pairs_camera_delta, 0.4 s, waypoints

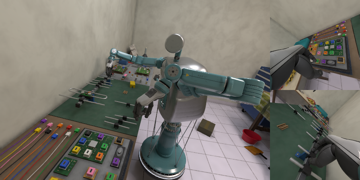R -251 -153 1360, -13 90 41, -24 37 -90, 22, tips 15 29 124, 24 66 126, 7 66 125. L 30 116 600, -14 89 44, 83 -14 54, 21, tips 15 -22 124, 15 -72 125, 7 -43 74. Base. Camera 1376, 14 -89 -44

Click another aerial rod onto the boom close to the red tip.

R: position x=+3 y=-15 z=-4 rotation rx=+0.4 ry=-0.1 rz=-0.2 grip=-4 thumb thumb_x=+0 thumb_y=+1 thumb_z=+1 index index_x=+0 index_y=-5 index_z=+0 middle middle_x=+0 middle_y=-4 middle_z=+1 | L: position x=+0 y=+0 z=+0 rotation rx=+0.2 ry=-0.1 rz=+0.1 grip=+1 thumb thumb_x=-1 thumb_y=+0 thumb_z=+0 index index_x=+0 index_y=+0 index_z=+0 middle middle_x=+0 middle_y=+0 middle_z=-1 | base forward=+0 left=+0 turn_left=+0.1
